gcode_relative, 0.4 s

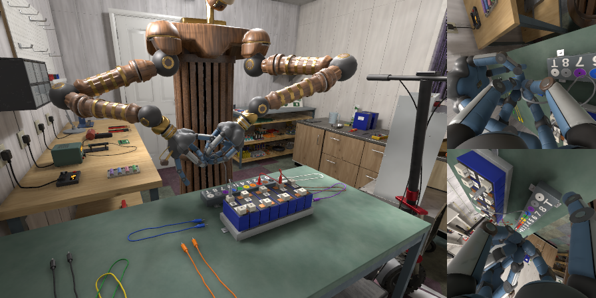R 445 -150 182, 11 70 -71, -98 19 3, 6, tips 0 -12 162, 116 0 177, 1 13 162, -116 0 177. L 445 -137 205, -10 -70 -71, -63 60 -50, 6, tips 0 13 178, 12 -1 179, 0 -13 178, -14 0 179. Base. Camera 1236 -364 529, -89 32 -33, 34 94 1

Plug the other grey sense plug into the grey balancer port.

T1 G91 G1 X0.0 Y0.0 Z0.0 A0.0 B0.0 C0.0 S0.0
T1 M100 (thumb) 0.0 -10.1 7.7
T1 M100 (middle) 1.6 15.9 12.0
T1 M100 (ring) 0.0 0.0 0.2
T2 G91 G1 X0.0 Y0.0 Z0.0 A0.0 B0.0 C0.0 S0.0
